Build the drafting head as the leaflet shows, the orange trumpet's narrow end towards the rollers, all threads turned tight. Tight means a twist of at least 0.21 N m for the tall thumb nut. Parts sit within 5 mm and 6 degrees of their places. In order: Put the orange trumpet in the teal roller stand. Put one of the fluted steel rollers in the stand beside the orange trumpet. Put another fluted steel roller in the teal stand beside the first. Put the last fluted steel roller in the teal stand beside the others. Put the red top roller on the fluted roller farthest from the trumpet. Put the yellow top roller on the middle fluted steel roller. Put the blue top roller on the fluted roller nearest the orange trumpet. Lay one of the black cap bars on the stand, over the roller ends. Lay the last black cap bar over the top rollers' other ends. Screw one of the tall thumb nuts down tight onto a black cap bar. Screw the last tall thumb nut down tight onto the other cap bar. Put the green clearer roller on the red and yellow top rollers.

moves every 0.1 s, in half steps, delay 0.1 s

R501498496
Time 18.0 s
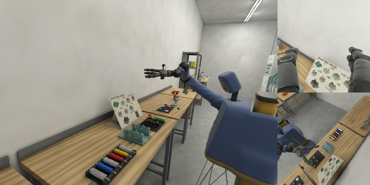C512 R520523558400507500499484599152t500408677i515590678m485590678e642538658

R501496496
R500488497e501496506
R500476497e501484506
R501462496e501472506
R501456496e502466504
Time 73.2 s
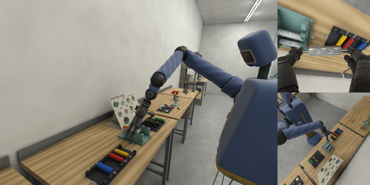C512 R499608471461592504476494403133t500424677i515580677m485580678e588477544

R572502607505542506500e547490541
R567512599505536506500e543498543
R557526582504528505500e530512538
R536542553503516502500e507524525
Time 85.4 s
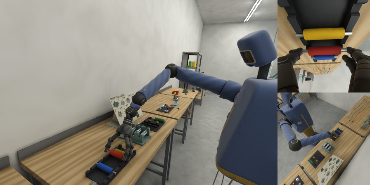C512 R474630434471580448583493444131t500423677i515579677m485574679e572511546

R523392526509544487500e533406491
R542416554512554486500e544416504
R558448578512560489500e547430513
R568478592511566491500e545448519
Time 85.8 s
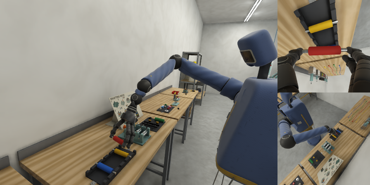C512 R478610441464586463562492422131t500423677i515579677m485574679e579492545

R569492593511570495500e538456515
R569498593509572501500e533460509
R569500590508570506500e527462500
R569498593508570510500e524464497
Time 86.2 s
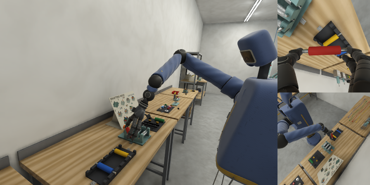C512 R492608461454588489518496402131t500423677i515579677m485574679e588482549

R572502595505568513500e519470494
R571502597503564517500e517474497
R570506596503556520500e514480498
R564516587503546517500e506494499
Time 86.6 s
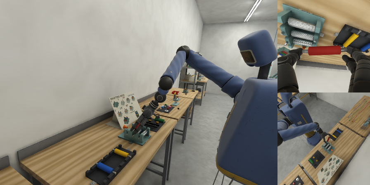C512 R507608484446582517466497406131t500423677i515579677m485574679e595474549

R554532572502536514500e495510504
R534544546503522510500e480526503
R516548519502510504500e473534500
R506530502
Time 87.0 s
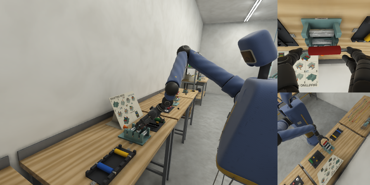C512 R516614498443577529448493415131t500423677i515579677m485574679e594476550

R502510497
hold
hold
hold
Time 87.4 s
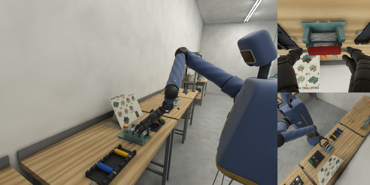C512 R516618498443577530447493416131t500423677i515579677m485574679e591479549

R501500498
R501502498500502500500
R502504497
R501506496
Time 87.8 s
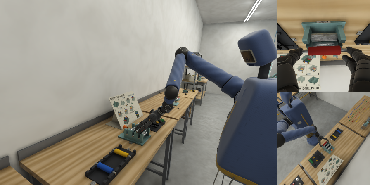C512 R517619499443577530446493416131t500423677i515579677m485574679e591479549

R502508497
R501508498
R501508498
R500508497
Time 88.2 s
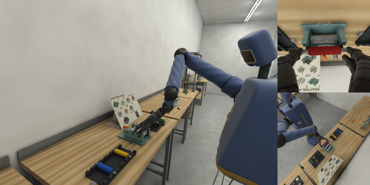C512 R517621499444577530446493416131t500423677i515579677m485574679e590481549

R501508496
R501508496
R502508497
R501508498
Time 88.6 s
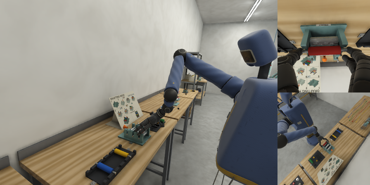C512 R517623499444577530446493416131t500423677i515579677m485574679e588483549

R501508498
R502508497m500502500
R502504497m500500501
R502500497m500499502
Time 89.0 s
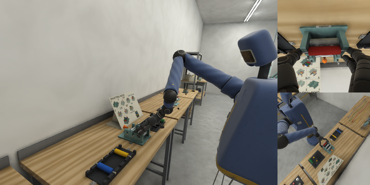C512 R517625499443577530446493416132t500423677i515579677m485576679e587485550

Rm500500501
Rm500503500
Rt500511502i500481503
Rt500504501i500494502m500501500
Rt500499500i500501500m500499500
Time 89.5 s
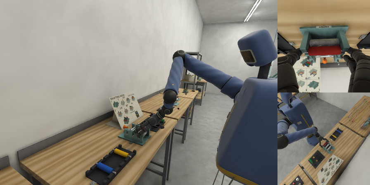C512 R517626499443577530446493416134t500423677i515579677m485579680e587485549

R501496496t500498500i500502500m500500501
R501494496t500497500i500503500m500502500
Rt500496500i500504500m500504500e504496501
R500492497t500492500i500506501m500508499
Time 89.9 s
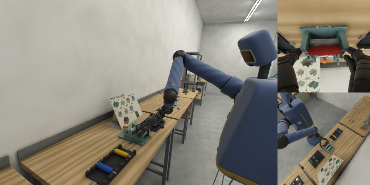C512 R517625499444577530446493416139t500420677i515583677m485580680e587485549

R500476497i500504501m500506499
R499456494500498500500m500503499
R490436483501492496500i500499501m500500499
R477426467500482490500e541460512
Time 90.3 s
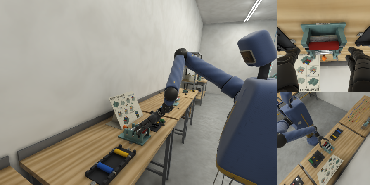C512 R517620498443577530447493416152t500412677i515588678m485586679e590481549

R457440440499464484500m500501499e537478521
R443462418498446479500e524506529
R438486415496434478500e512532538
R438496417495428482500e506544541
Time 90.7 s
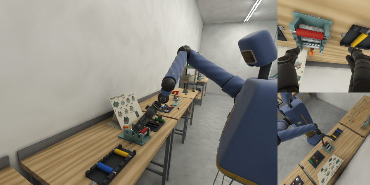C512 R508609485447584514472498404152t500412677i515587678m485586678e596476551

R442502420494426488500e503552541
R447504423490426493500e498558538
R447502423488426499500e493558531
R444504424488426504500e483562525
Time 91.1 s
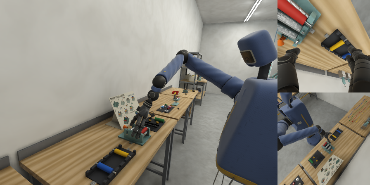C512 R496610468455588485524495403152t500412677i515587678m485586678e595483557

R442510420486426510500e472568515
R442518420485430514500
R450540428486438517500
R460558442486448517500
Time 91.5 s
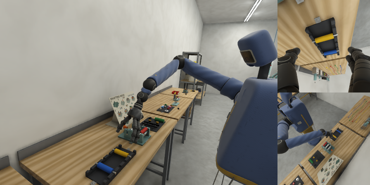C512 R485612451465583457568491428152t500412677i515587678m485586678e589495558

R477566467490464515500
R490558486492480511500e485564511
R501536496495492507500
hold
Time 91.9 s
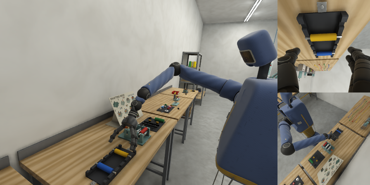C512 R481624445470577444584493446152t500412677i515587678m485586678e583509559

hold
R501500496500500500500
R500504497
R498514499
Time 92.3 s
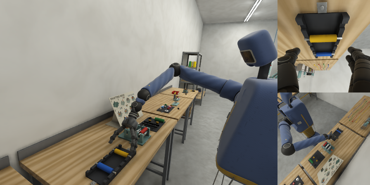C512 R481625445470577443584493446152t500412677i515587678m485586678e583511559

R500528500
R501542498
R501546498
R500542497
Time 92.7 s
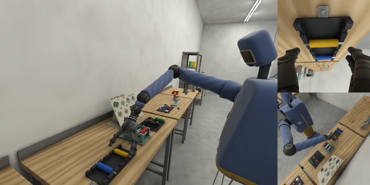C512 R480631445470577443584493446152t500412677i515587678m485586678e582515559

R498530499e491520496
R500516497
hold
hold
